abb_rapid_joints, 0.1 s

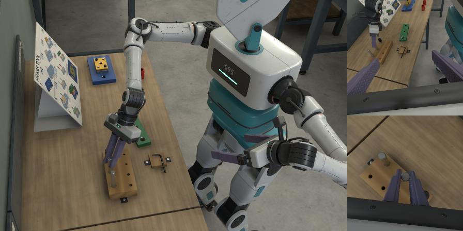R joints 104 16 -113 81 -97 57 57, 620 -37 90, 44 11 -89, 24 -97 0, 19. L joints 32 79 1 105 -42 93 -54, 361 278 320, 9 -82 -57, -100 -5 -8, 128. Torso joints 361. Base. Camera 1033 856 1220, -45 -59 -68, -83 56 6
T_ROB_R: MoveAbsJ [103.7,15.5,-113.1,81.1,-96.7,56.7,56.6], vmax, fine, tool0;
T_ROB_R: g_MoveTo 18.7;
T_ROB_L: MoveAbsJ [32.5,78.5,1.2,105.1,-42.4,93.2,-53.6], vmax, fine, tool0;
T_ROB_L: g_MoveTo 128.0;
Set_torso [361.4];
Set_base [0.0,0.0,0.0];

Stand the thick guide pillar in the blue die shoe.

T_ROB_R: MoveAbsJ [104.0,15.6,-112.9,81.2,-96.4,57.0,56.4], vmax, fine, tool0;
T_ROB_R: g_MoveTo 0.2;
T_ROB_L: MoveAbsJ [32.3,78.6,1.3,105.1,-42.4,93.2,-53.6], vmax, fine, tool0;
Set_base [-0.2,-0.1,0.0];
